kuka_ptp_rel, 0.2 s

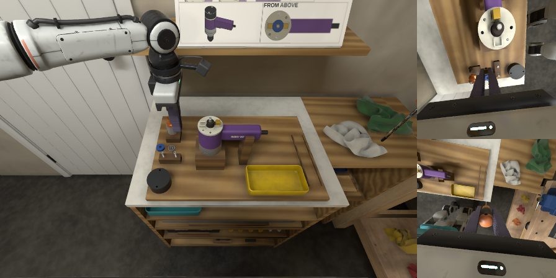R joints 127 64 -96 96 110 -115 -145, 403 -373 391, 0 0 -100, 0 -100 0, 33. L joints 93 21 -99 79 95 -83 -33, 522 93 145, 0 0 -100, -100 0 0, 10. Torso joints 400. Base. Head 0 52. Camera 145 0 562, 62 0 -79, 0 -100 0

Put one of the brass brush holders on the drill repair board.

R: PTP_REL {A1 -0.04, A2 0.09, A3 -0.02, A4 0.05, A5 -0.04, A6 0.05, A7 -0.05}
R: GRIP(0.1)
L: PTP_REL {A1 -3.73, A2 -0.48, A3 -3.26, A4 -1.47, A5 -2.30, A6 5.11, A7 -0.60}
L: GRIP(6.2)
